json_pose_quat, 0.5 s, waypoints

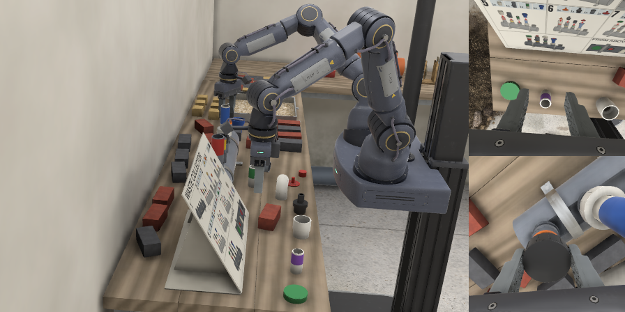R 561 -276 187, 0 0 -100, 50 87 0, 52. L 421 460 252, 0 0 -100, 0 -100 0, 43. Base. Camera 415 1753 859, 5 -92 -38, -100 -7 5
{"right": {"position": [0.561, -0.276, 0.187], "rotation": [0.000, -0.259, -0.966, -0.001], "gripper": 0.052}, "left": {"position": [0.421, 0.460, 0.252], "rotation": [0.001, -1.000, 0.001, 0.001], "gripper": 0.043}, "base": [0.000, 0.000, 0.000]}

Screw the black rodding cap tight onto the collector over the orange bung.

{"right": {"position": [0.560, -0.276, 0.158], "gripper": 0.042}}
